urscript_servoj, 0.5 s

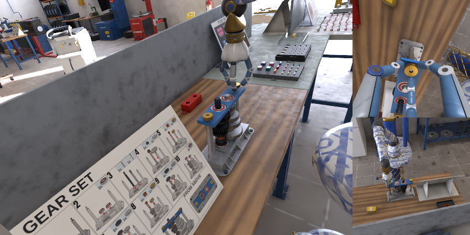R joints 46 32 41 101 -24 56 -159, 504 -121 212, 0 0 -100, -96 28 0, 36, tips 0 -26 147, 22 13 146, -23 13 147. Torso joints 584. Base. Camera 230 541 555, 56 -63 -54, -81 -57 -17
servoj([0.8005, 0.5513, 0.7085, 1.7691, -0.4264, 0.9764, -2.7790])
rq_move(190)
set_thumb([0.000, -0.026, 0.147])
set_index([0.022, 0.013, 0.146])
set_middle([-0.023, 0.013, 0.147])
set_torso([0.584])
set_base([0.000, 0.000, 0.0000])

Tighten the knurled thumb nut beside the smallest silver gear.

servoj([0.8751, 0.5948, 0.8186, 1.7684, -0.5096, 1.0006, -2.9810])
set_index([0.023, 0.013, 0.146])
